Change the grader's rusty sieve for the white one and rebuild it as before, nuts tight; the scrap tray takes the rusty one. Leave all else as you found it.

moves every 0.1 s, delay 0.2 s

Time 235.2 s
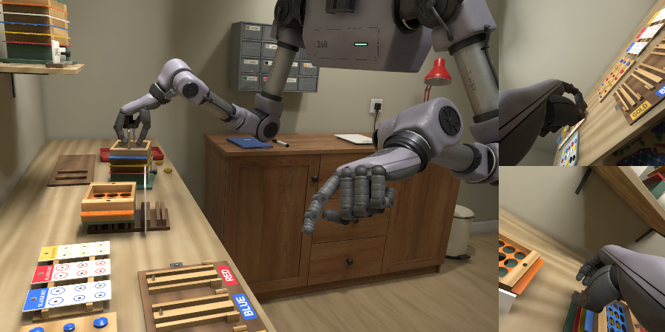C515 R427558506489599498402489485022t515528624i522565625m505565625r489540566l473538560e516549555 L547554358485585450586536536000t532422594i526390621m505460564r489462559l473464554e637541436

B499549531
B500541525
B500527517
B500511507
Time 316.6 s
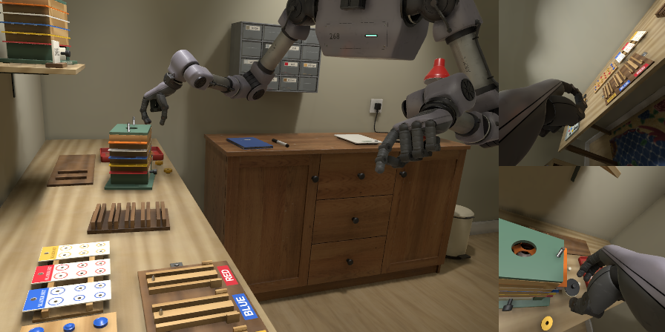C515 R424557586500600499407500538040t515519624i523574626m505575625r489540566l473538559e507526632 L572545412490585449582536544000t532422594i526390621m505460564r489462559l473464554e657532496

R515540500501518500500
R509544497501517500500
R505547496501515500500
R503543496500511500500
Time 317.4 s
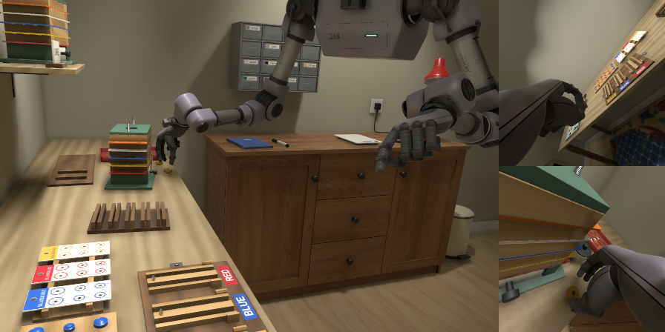C515 R432589585501600500429501571040t515519624i523574626m505575625r489540566l473538559e520538610 L572545412490585449582536544000t532422594i526390621m505460564r489462559l473464554e657532496

hold
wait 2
R500508501500500501500
R500516502
R501518502
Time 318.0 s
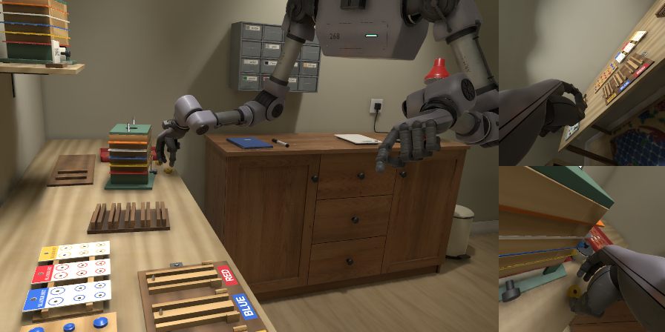C515 R432589584500600500429500571040t515519624i523574626m505575625r489540566l473538559e520538610 L572545412490585449582536544000t532422594i526390621m505460564r489462559l473464554e657532496

R500513501500501500500
R500507500
hold
hold
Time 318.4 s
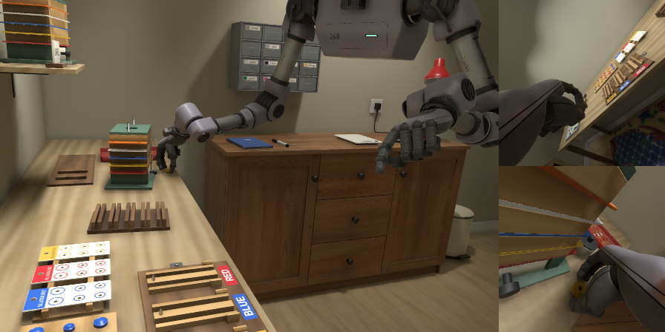C515 R432596585500600500430500571040t515519624i523574626m505575625r489540566l473538559e521539609 L572545412490585449582536544000t532422594i526390621m505460564r489462559l473464554e657532496

Rt500501500i500497500m500499500
Rt500505500i499494500m500495500
Rt500508500i499491500m500492500
Rt500510500i499490500m500490500
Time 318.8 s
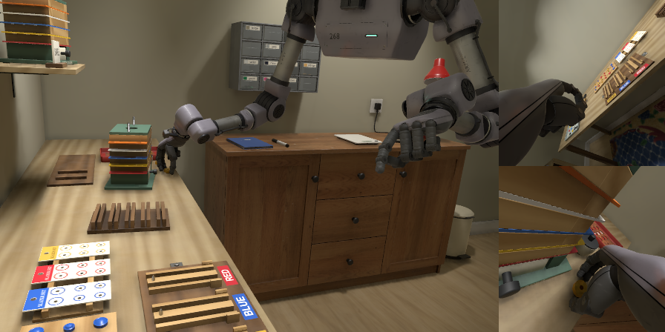C515 R433596585500600500430500571037t515521624i523571626m505573625r489540566l473538559e521539609 L572545412490585449582536544000t532422594i526390621m505460564r489462559l473464554e657532496

Rt500510500i499494499m500489500
Rt500506500i499493499m500495500
Rt500503499i500497499m500499499
Rt501511496i500494498m500496497r500500498l500500498
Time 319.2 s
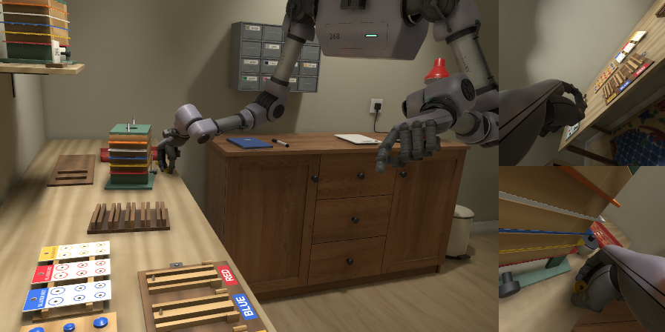C515 R432596585500600500430500571022t515527625i522563625m505565626r489540566l473538559e521539609 L572545412490585449582536544000t532422594i526390621m505460564r489462559l473464554e657532496

Rt502519494i499491497m500492496r500500497
Rt502520494l500500497
Ri499490497m500490496r500500497
Rr500500497l500500498
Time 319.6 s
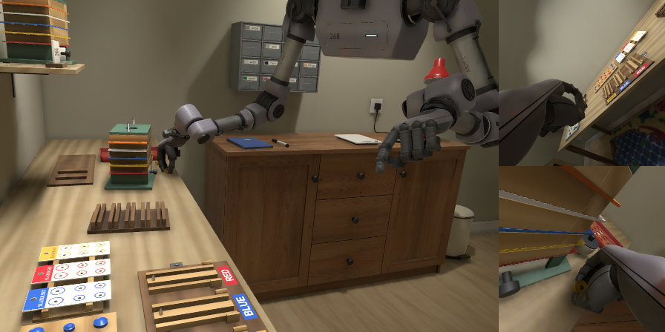C515 R433596585500600500430500571021t515529624i522563625m505565625r489540563l473538557e521539609 L572545412490585449582536544000t532422594i526390621m505460564r489462559l473464554e657532496

Rt501519494l500500498
Ri499490497r500500497l500500498
hold
R500497500500499500500r500501497l500501498
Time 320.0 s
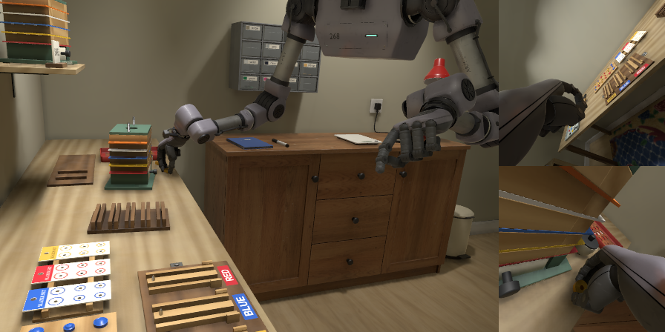C515 R433596585500600500430500571020t515528624i522562625m505565625r489540560l473538554e521539609 L572545412490585449582536544000t532422594i526390621m505460564r489462559l473464554e657532496

R502481499500496500500
R504466498500493500500
R508466498500488500500t502519494r500501499l500501498
R511474497500483500500
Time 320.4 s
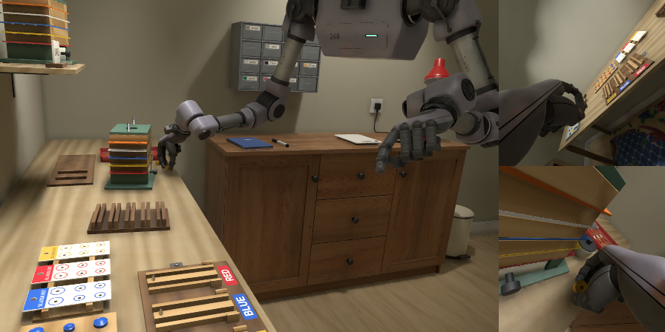C515 R433589585499600500426500567020t515528624i522562625m505565625r488541557l473539553e522538612 L572545412490585449582536544000t532422594i526390621m505460564r489462559l473464554e657532496

R513477496500481500500
R513478495500481500500r500501499l500501499
R512477495500481500500
R512477496500481499500
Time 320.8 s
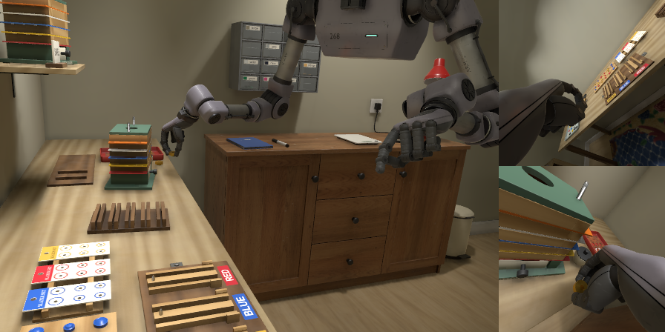C515 R439578583499600500411499545020t515528624i522562625m505565625r488542556l472540551e526537622 L572545412490585449582536544000t532422594i526390621m505460564r489462559l473464554e657532496

R512479496500481499500
R511479496500481500500
R508480495500481500500
R505482493500481499500
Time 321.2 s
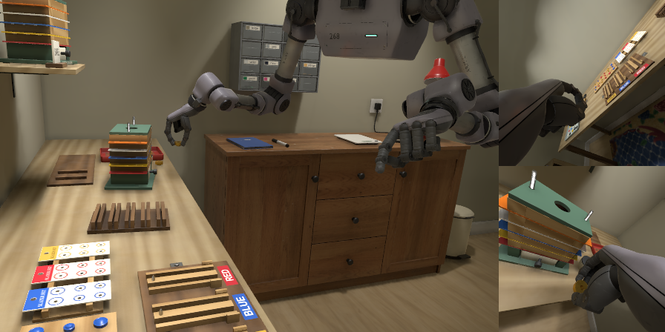C515 R444568581499600500402499518020t515529624i522562625m505565625r488543556l472540550e527533633 L572545412490585449582536544000t532422594i526390621m505460564r489462559l473464554e657532496

R501484492500481499500
R499486491499481500500
R496487489499481500500
R493489488500481500500
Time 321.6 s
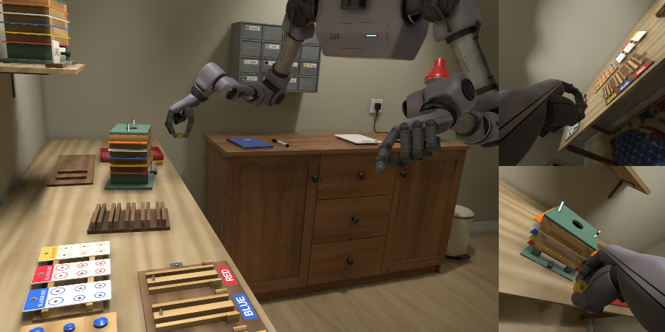C515 R445561577499600500401499489020t515529624i522562625m505565625r488543556l472540550e522526643 L572545412490585449582536544000t532422594i526390621m505460564r489462559l473464554e657532496

R490491487500481500500
R489492487500481499500
R488492487500482499500
R488491486499481500500
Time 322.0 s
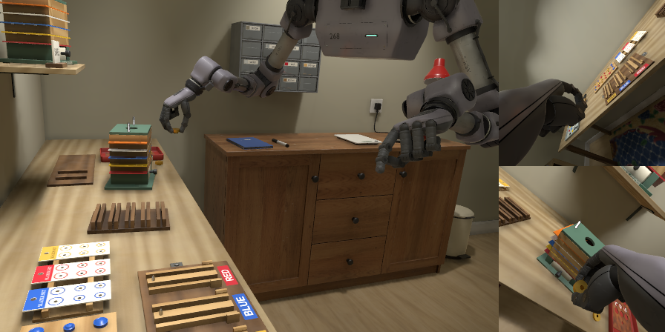C515 R441557572500600501408500461020t515529624i522562625m505565625r488543556l472540550e512518648 L572545412490585449582536544000t532422594i526390621m505460564r489462559l473464554e657532496

R488492486499481500500
R488492487500482500500
R488492486500482500500
R488492486500481500500
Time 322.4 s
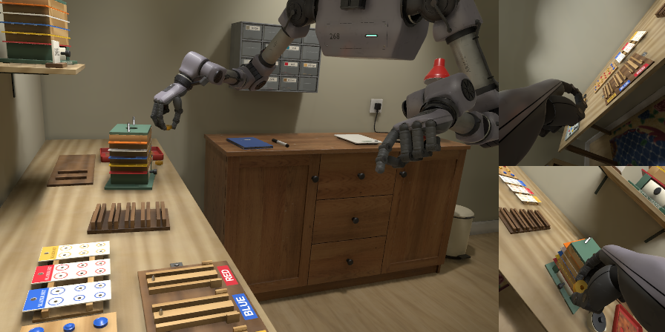C515 R436554566500600501423500436020t515529624i522562625m505565625r488543556l472540550e503514647 L572545412490585449582536544000t532422594i526390621m505460564r489462559l473464554e657532496

R488492486499481500500
R488492487499482500500
R488492487500481500500
R488492486500481500500
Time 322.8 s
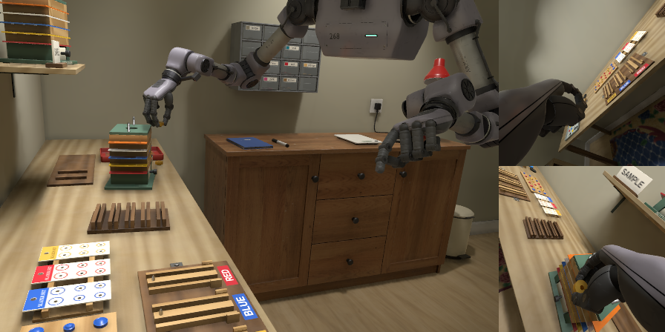C515 R430550560500600500444500417020t515529624i522562625m505565625r488543556l472540550e496512642 L572545412490585449582536544000t532422594i526390621m505460564r489462559l473464554e657532496

R488492486500481500500
R489492487500481500500
R488491487500481500500
R488492487500481500500
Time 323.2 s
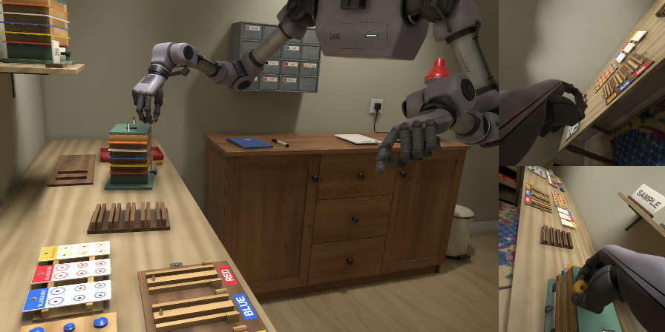C515 R425547555500600500470500405020t515529624i522562625m505565625r488543556l472540550e490514631 L572545412490585449582536544000t532422594i526390621m505460564r489462559l473464554e657532496

R488492486500481500500
R488492486500481500500
R488492486500481500500
R488492487501481500500
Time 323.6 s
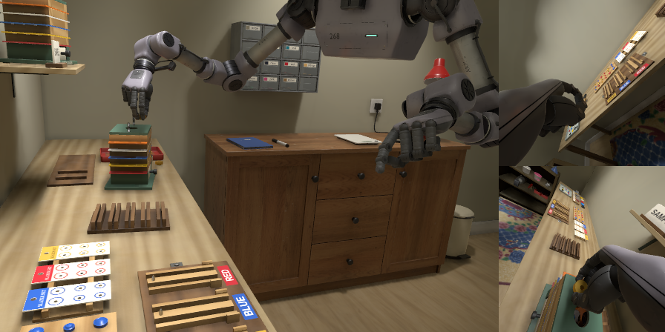C515 R420543549500600500498500400020t515529624i522562625m505565625r488543556l472540550e483514616 L572545412490585449582536544000t532422594i526390621m505460564r489462559l473464554e657532496

R489492487501481500500
R489493487500482500500
R492503490500487500500
R496512494500492501500
